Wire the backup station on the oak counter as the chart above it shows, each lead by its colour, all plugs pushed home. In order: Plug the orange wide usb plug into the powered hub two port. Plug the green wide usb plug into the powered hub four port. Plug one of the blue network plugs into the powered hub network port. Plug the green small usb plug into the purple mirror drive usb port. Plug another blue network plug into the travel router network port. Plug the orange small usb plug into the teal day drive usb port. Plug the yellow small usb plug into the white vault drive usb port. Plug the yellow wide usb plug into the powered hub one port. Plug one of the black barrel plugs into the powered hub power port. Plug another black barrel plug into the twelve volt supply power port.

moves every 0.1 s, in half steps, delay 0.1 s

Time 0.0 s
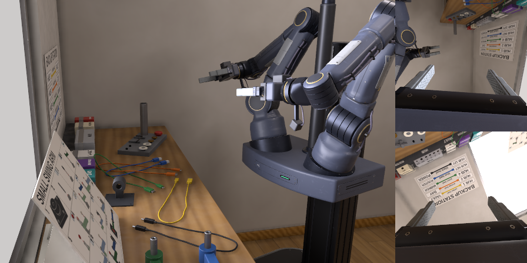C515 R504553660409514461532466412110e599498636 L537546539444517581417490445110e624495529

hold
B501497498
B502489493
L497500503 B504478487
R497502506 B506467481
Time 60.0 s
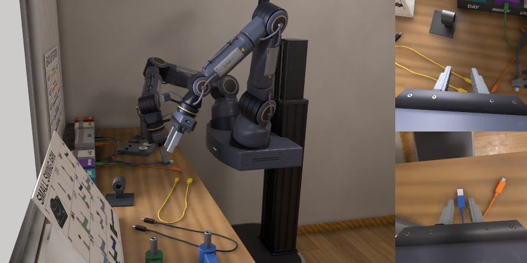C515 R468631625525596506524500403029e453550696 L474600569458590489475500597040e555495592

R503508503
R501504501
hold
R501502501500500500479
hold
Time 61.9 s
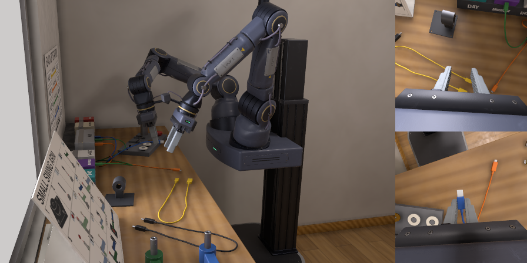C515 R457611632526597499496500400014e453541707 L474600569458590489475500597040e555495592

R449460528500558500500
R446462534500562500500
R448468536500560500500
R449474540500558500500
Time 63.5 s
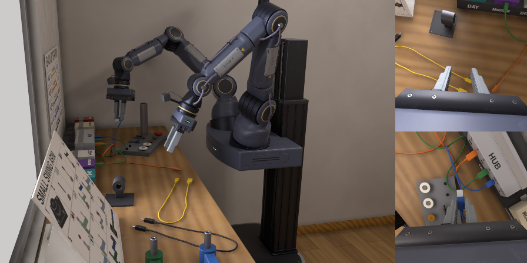C515 R414600672492596475405501531014e468519741 L474600570458590489475500597040e555495592

R462506558500562500500e510490507
R461508560500562500500e509494506
R462508558501560501500
R463510560501558501500
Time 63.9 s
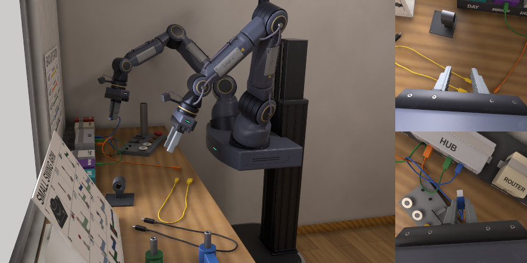C515 R404603686481597483434500575014e472516742 L474600570458590489475500597040e555495592

R462518564500558500500
R459530567500554500500
R461542562501544501500
R468550555501532501500
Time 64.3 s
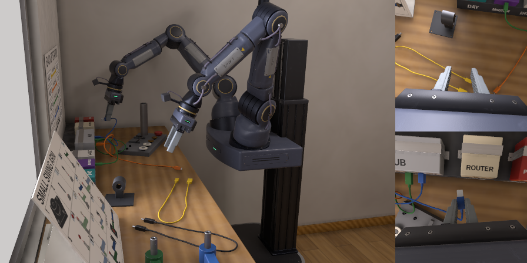C515 R396608698476597491465500594014e471516741 L474600570458590489475500597040e555495592

R478550534501518501500
R487546513500508500500
R489532500
R486520497
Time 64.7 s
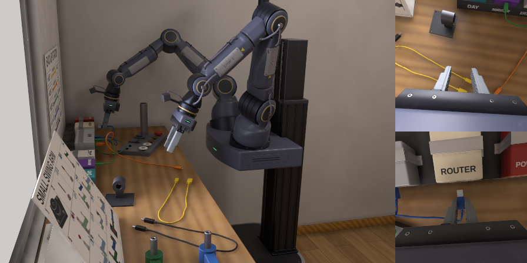C515 R391619704475597494477500597014e466521740 L474600570458590489475500597040e555495592

R492508497
hold
hold
hold
hold
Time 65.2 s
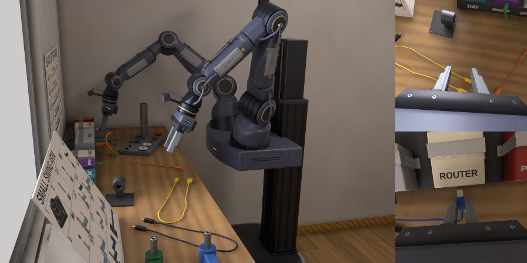C515 R390621704475597494477500597014e464524739 L474600570458590489475500597040e555495592

R496496501499500501500
R492494500
R490496499
R493498499501498501500
R496498499
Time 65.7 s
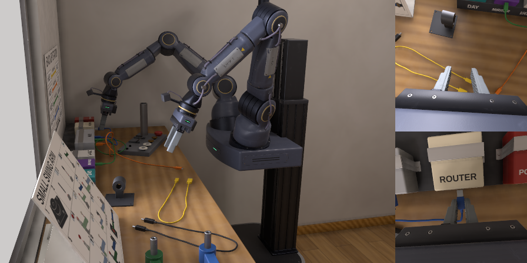C515 R388620704474596494477500597014e463525739 L474600570458590489475500597040e555495592

R497500500
R496500499
R496498499
hold
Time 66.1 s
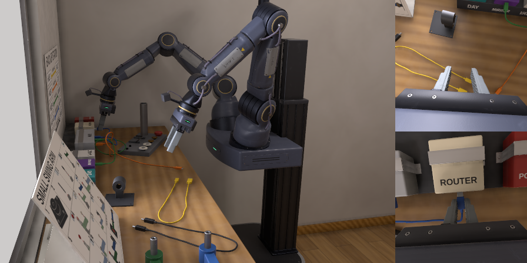C515 R387620704474596494476500597014e463525739 L474600570458590489475500597040e555495592

R497498500499500501500
hold
hold
R493498499
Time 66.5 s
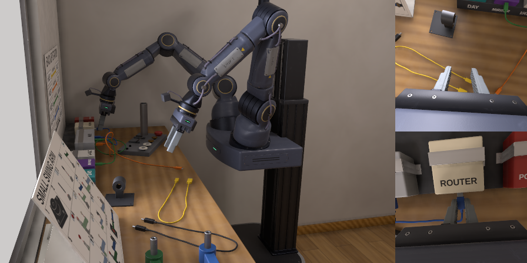C515 R387620703474596494476500597014e463525739 L474600570458590489475500597040e555495592

R486498497
R484498496
R482498496499500504500
R477498494
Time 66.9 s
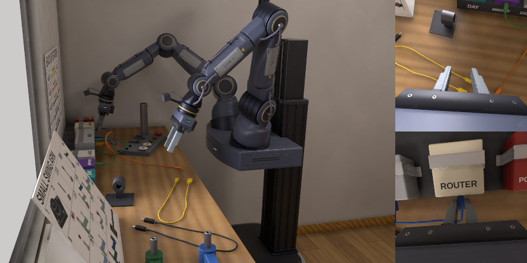C515 R385620703475597494476500597014e462526738 L474600570457590489475500597040e555495592

R477498494499500507500
hold
hold
R490498499499500504500
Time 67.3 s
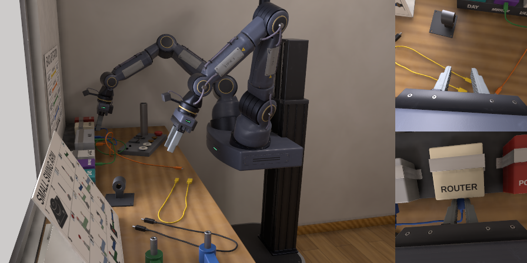C515 R384620703475596494477500597014e461527738 L474600570457590489475500597040e555495592

R500498500500500503500
R501498501
hold
hold
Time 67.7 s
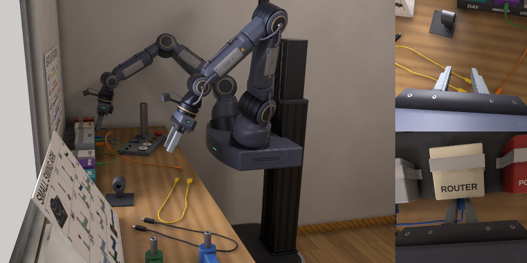C515 R384620703474596494477500597014e461526738 L473600570458590489475500597040e555495592

R503498500500500500500
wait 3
R501498501500500500510
R501498501500500500506
hold
hold
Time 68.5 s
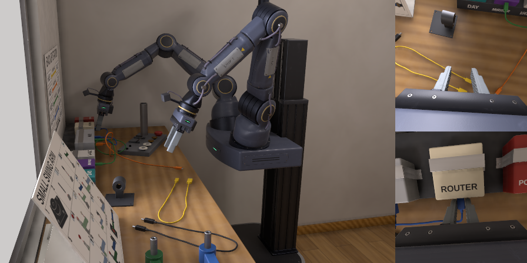C515 R384620703474596494477500597024e461526738 L474600570458590489475500597040e556495592

hold
R503498500
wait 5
R501500499
hold
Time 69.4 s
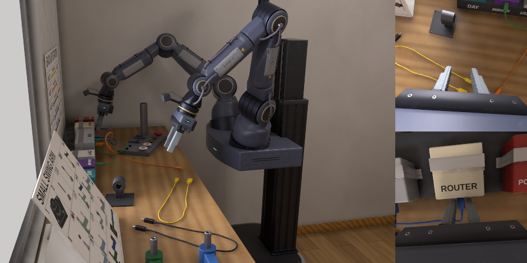C515 R385620703474596494477500597020e462526738 L474600570458590489475500597040e555495592

hold
hold
R504484501 L503500517500494500487
R508468503499500501520 L504504533500488500500
R513452510 L506504537501476499500
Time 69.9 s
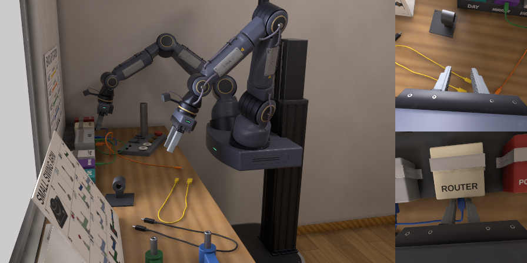C515 R385618703474596494477500597020e463524738 L474600572458590488472500596040e556495593

R517442517 L506504537501466496500
R528440528499500501500 L504506538501456496500
R544442544499500504500 L504506535503446497500
R561444555499500507500 L504506535503438497500
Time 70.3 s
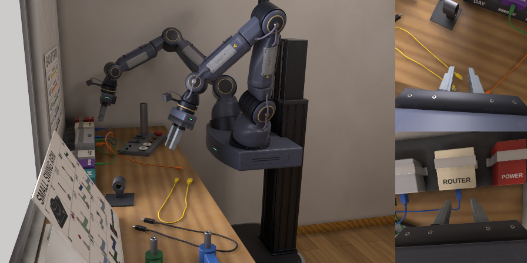C515 R390606708472596493477500597040e473515744 L474602580465591478447500585027e552495593

R574448556499502510500 L504506535503434497500
R582452556497502511500 L504508538504432499500e441504506
R588456553497502508500 L506510537506432497500
R591460553497500508500 L504510538506432497500
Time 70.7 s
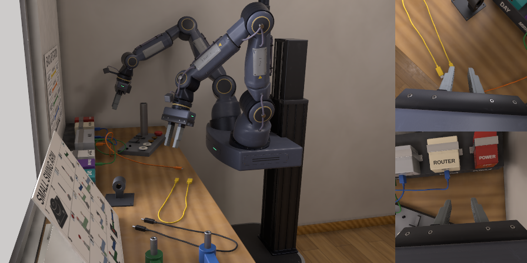C515 R404596718466594492478500597040e488505750 L475603587479592467416500555027e544496593

R591464548497500508500 L504510535504434499500
R588468545499502507500 L504510535506434500500
R579472539500502506500 L506512537506432500500
R564480529499500504500 L504514535506434500500
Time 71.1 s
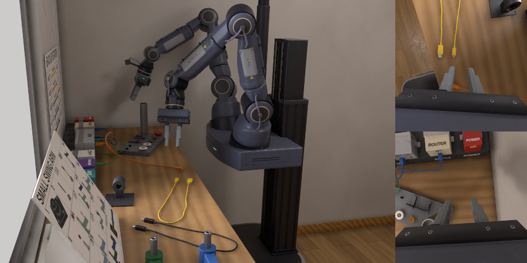C515 R423588729459591491479500598040e513496752 L476605595498594465400500506027e531497595

R545486520 L503514534506434503500
R530492513 L504516533506432503500
R514496506 L506518534506434503500
L506520531504434501500
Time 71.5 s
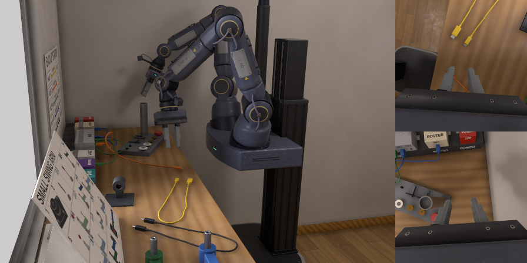C515 R434585734457590490479500598040e526494749 L476609603514595472410500456027e522500598

L506522531504432504500
L506526528504438504500
L507532524503444503500e475508520
L506536517503456503500e473502541
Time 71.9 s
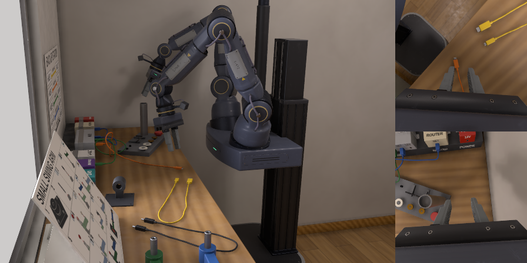C515 R434585735457590490479500598040e527494749 L477615610523596486447500415027e514502602

L506534508500474503500e478502540
L506526503500488503500e482504524
L503514500e490504510
L501502499
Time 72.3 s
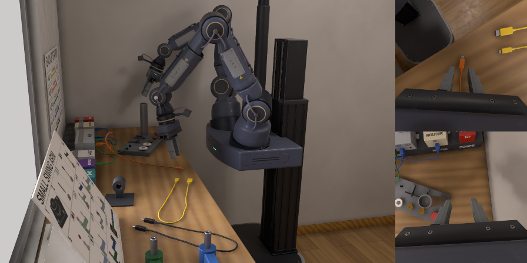C515 R434585735458590490479500598040e527493749 L478621612524597490463500407027e511503608

L501498499500500500500
hold
L504504499
L508516497e490504513
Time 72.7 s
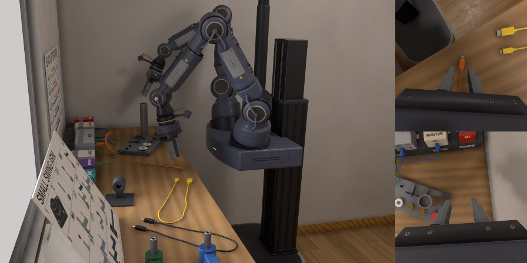C515 R434585735458590490479500598040e527493749 L478622612524597490463500407027e510503608

L510526496500502500500e483506523
L510530496500504500500e479508527
L510528493500504500500e479510524
L507522496e482508518
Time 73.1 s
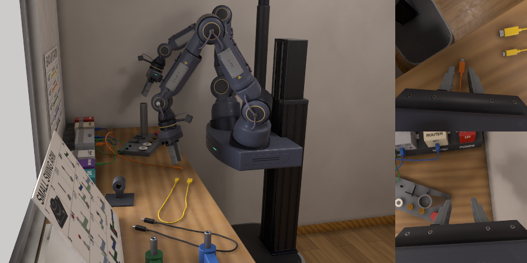C515 R434585735458590490479500598040e527494749 L480627611524597490462500408027e507504612

L504518499e486508514
L504516499e487508513
L504510499e492506511
L503504500
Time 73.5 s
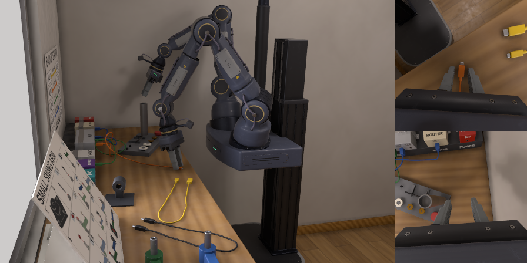C515 R434585735458590490479500598040e527494749 L481631610524596490461500408027e504506615

hold
L501502499500500500480
hold
hold
hold
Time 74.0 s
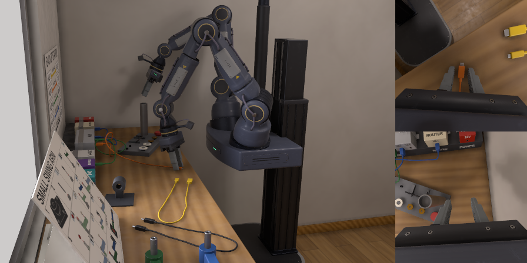C515 R434585735457590490479500598040e527494749 L481632610524596490461500408027e503506616

hold
hold
hold
hold
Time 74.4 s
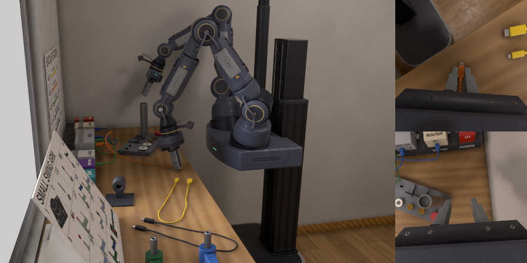C515 R434585735458590490479500598040e526494749 L481632611524596490461500408012e503506616

R503498500 L501486496e511492506
L503468489500502500500e524482513
L506454466500508500500e534474508
L508448441500518500500e542474489
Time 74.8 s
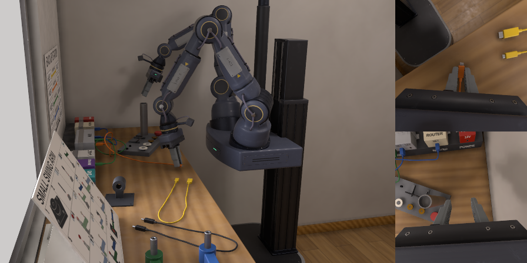C515 R434585735458590490479500598040e527494749 L481627608524597489459500409012e506504617

L508458426500534500500
L508468421500550500500
L507476425500558500500
L503482432499558501500
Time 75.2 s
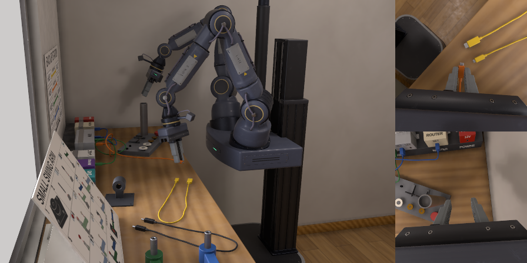C515 R434585735458590490479500598040e527494749 L482619592520597484434501425012e515499612

L497482435497560500500
L490482436497560500500
L479484439500560500500
L469484444500562500500
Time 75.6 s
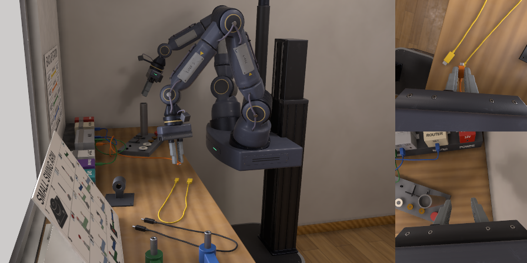C515 R434585735457590490479500598040e527494749 L480615576509597476406500467012e523498603

L463486452499560501500
L452486458499560501500
L446488466500558500500
L442490471500562500500
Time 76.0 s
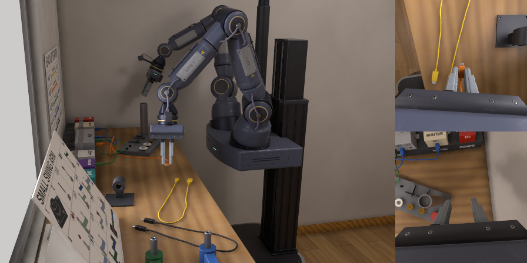C515 R434585735457590490479500598040e527494749 L469612567497597474401500511012e524499598

L441492475500562500500
L439494479500560500500
L436494482500560503500
L438494486500560503500
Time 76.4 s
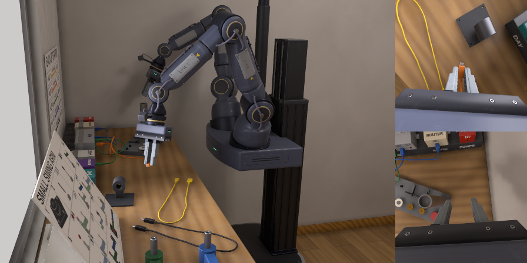C515 R434585735457590490479500598040e527494749 L456611562486597478416500555012e521503591

L436498496500560500500
L438502506500560500500
L435510514499560501500
L434518519500558503500
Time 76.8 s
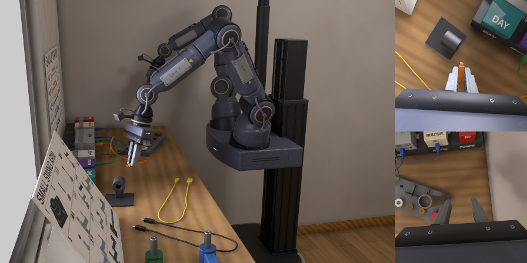C515 R434585735457590490479500598040e527494749 L443611562479597486445500584012e518507586

L435526517501546501500
L436530513500534500500
L445528504499522501500
L456522496499510501500
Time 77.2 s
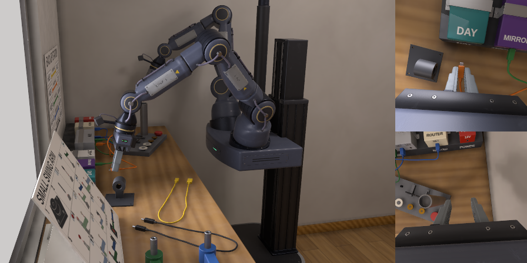C515 R434585735457590490479500598040e527494749 L427618565475597494476500597012e507519580

L466512492
L475504494
L486500497
L497498500
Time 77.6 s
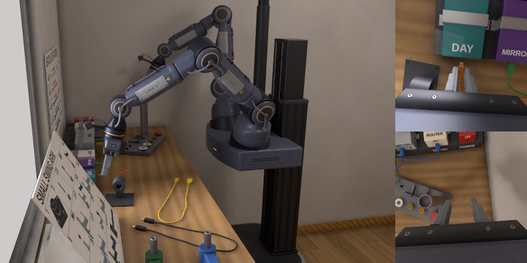C515 R434585734457590490479500598040e527494749 L421620564475597494476500597012e502523580

hold
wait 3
L501498499
hold
hold
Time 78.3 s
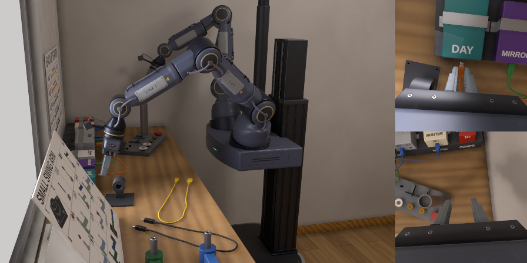C515 R434585735457590490479500598040e527494749 L421620564475597493476500597012e502523580

hold
L497498497497502497500
L493498496494502494500
L494498497
L496500499497500497500
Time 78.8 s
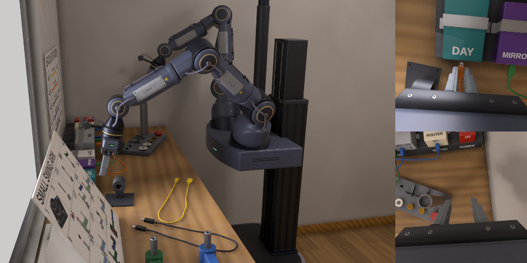C515 R434585735458590490479500598040e527494749 L419620563477597492477503597012e500524581

L496500499
hold
L496498499
L493498499500500503500
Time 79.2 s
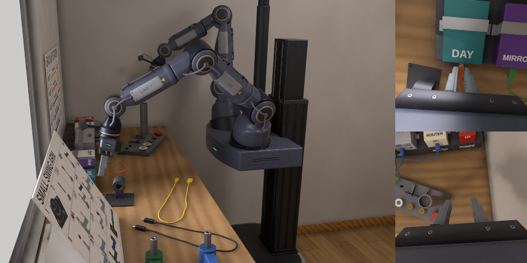C515 R434585735457590490479500598040e527494749 L419620563478597491477504597012e499525581

hold
hold
L499498499
hold
